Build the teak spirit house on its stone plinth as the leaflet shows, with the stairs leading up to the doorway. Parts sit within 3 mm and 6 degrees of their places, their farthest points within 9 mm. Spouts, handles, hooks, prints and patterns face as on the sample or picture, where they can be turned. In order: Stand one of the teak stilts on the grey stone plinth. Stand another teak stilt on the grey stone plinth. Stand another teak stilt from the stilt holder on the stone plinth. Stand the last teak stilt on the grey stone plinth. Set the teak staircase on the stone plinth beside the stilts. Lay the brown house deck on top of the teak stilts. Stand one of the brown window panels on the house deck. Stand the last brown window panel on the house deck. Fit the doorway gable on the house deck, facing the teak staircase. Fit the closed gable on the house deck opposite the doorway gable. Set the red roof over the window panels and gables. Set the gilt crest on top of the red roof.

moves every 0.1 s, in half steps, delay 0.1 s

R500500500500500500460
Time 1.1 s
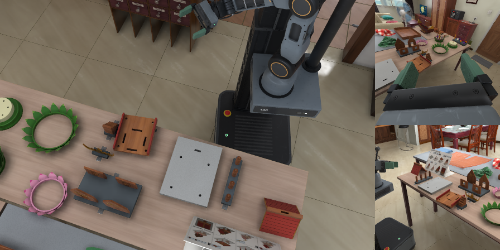C564 R501738478415507449449470580094e600689461

R504504489500498500460
R512512470503494499460
R523522447506486496500
R532530426508478494460
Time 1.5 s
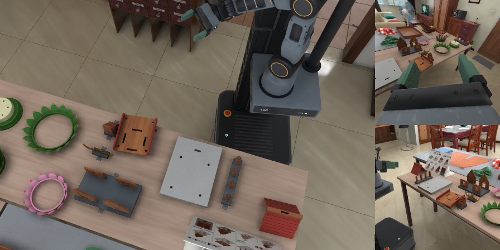C564 R503740474416508446446469578079e601689460

R537536411511474493467
R542540404511470491500
R541540406513468492500
R540540410513466492500
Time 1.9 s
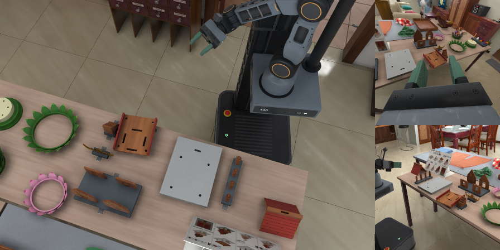C564 R512748455429517432430466563043e606689457

R541538413514464490500
R539536418514466490500
R538536420512466489500
R537534424511466491500
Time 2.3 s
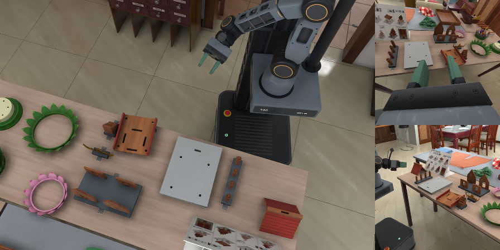C564 R521756437449529419415466540042e608689457

R537534424513466492500
R536532426513466492500
R536532426514466490500
R536532428514466490500
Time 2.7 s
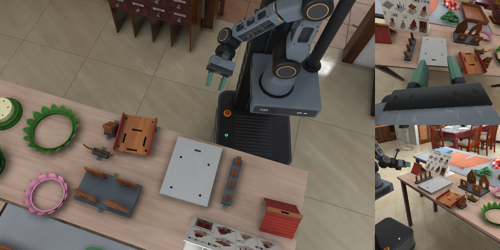C564 R530765419476541412406469511042e606689459

R536534428514466490500
R536534428511466491500
R536534428511466491500
R536534428514466490500
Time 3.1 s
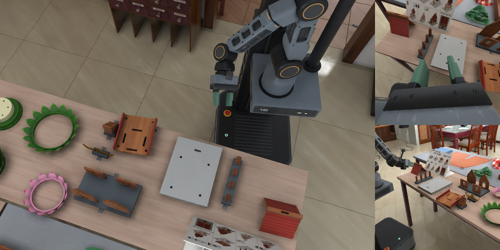C564 R537771405498550413404475488042e600689458

R536536426514466490500
R536540426513466492500
R536546428513468492500
R536552428514468490500
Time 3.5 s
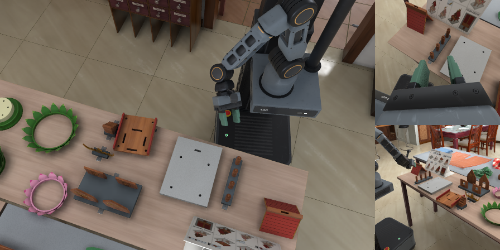C564 R546779390522558422409483462042e590690454

R535560430512466489500
R534570433511468491500
R530582443511470491500
R523588459511474493500
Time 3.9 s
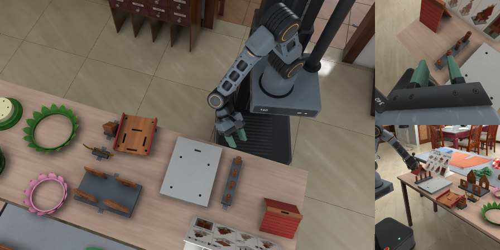C564 R554793375544563435420494440042e577696441

R513578475508480494500
R506560489505488498500
R503536499503494499500
R500514500
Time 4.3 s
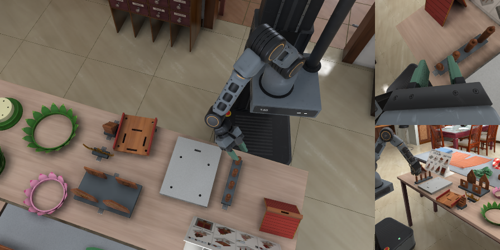C564 R556808371554564446429500430042e565706428

hold
hold
R500502500
R504520495
R508540490
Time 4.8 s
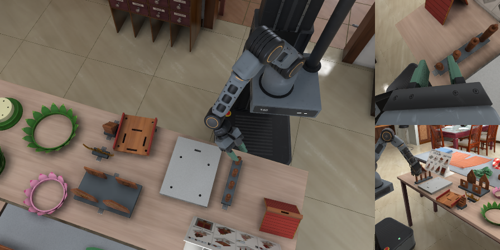C564 R556809371554564446429500430042e564707427

R510552489499500502500
R510552489
R510546491
R507536492
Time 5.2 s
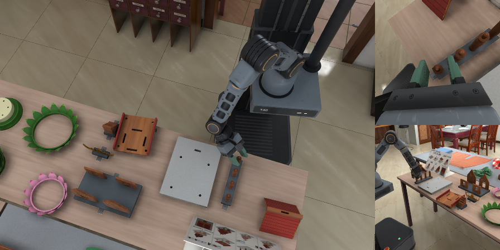C564 R558819368554565446429500430042e561712422

R503520497
hold
hold
R500500500500502500460
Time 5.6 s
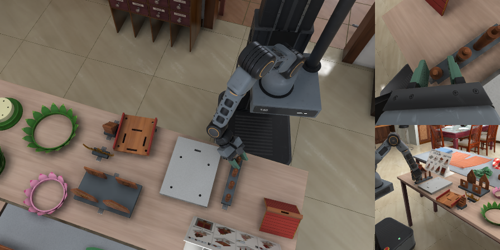C564 R559824367553565446429499429042e559716420

R500500500500502500460
R500500500500500500460
hold
R500500500500500500462
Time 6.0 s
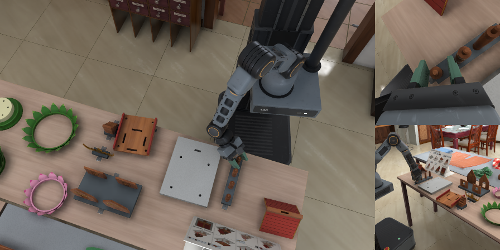C564 R559824367553565445429499430033e559716420

hold
hold
hold
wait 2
R500482500
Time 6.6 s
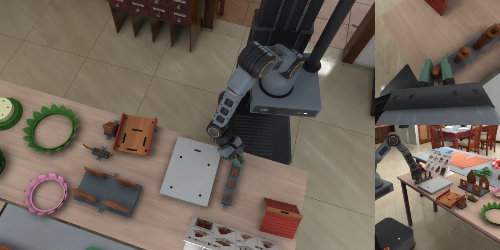C564 R559824367553565445429499430018e559716420

R500464500
R496448499500504500500
R487438494500510500500
R465428486500518500500
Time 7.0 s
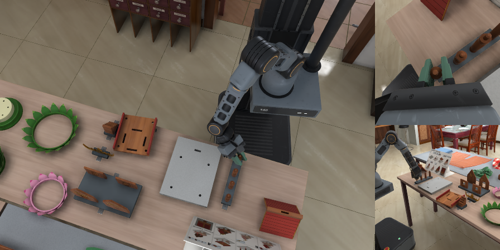C564 R559817367552565445428499431018e562711423

R442424478500524500500
R419440470500528500500
R404462465500532500500
R395482460498534499500
